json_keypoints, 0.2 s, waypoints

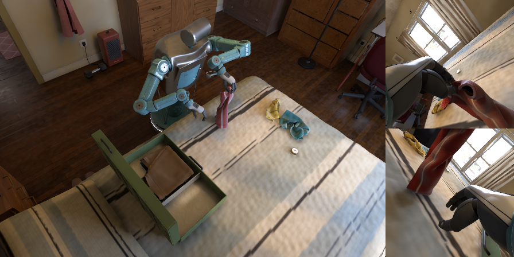R 506 -182 117, 19 9 -98, 89 41 21, 40, tips 15 19 124, 21 74 126, 4 74 125. L 576 4 313, 32 9 -94, -91 -24 -34, 1, tips 14 -35 124, 21 -52 124, 4 -50 127. Base. Camera 1235 -1018 1409, -42 45 -79, 66 75 7
{"right": {"points": [482.8, -192.0, 234.5, 478.9, -194.0, 110.9, 532.2, -169.4, 123.3], "thumb": [15.4, 19.1, 124.5], "index": [21.2, 73.8, 125.7], "middle": [4.0, 74.4, 125.4]}, "left": {"points": [537.1, -6.5, 425.7, 566.3, 1.3, 309.1, 585.6, 6.4, 316.2], "thumb": [14.2, -35.0, 124.1], "index": [20.7, -52.5, 124.4], "middle": [4.0, -50.1, 126.6]}, "base": [0.0, 0.0, 0.000]}

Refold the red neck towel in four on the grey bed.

{"right": {"points": [482.7, -192.0, 234.4, 478.9, -193.9, 110.8, 532.0, -169.4, 123.3], "thumb": [15.3, 19.3, 124.5], "index": [21.3, 73.8, 125.7], "middle": [4.0, 74.3, 125.5]}, "left": {"points": [552.0, -10.7, 412.6, 582.2, -2.2, 296.3, 600.3, 3.3, 303.1], "thumb": [17.4, -54.0, 117.1], "index": [19.8, -43.1, 120.3], "middle": [4.8, -40.4, 121.4]}, "base": [-0.1, 0.0, 0.000]}
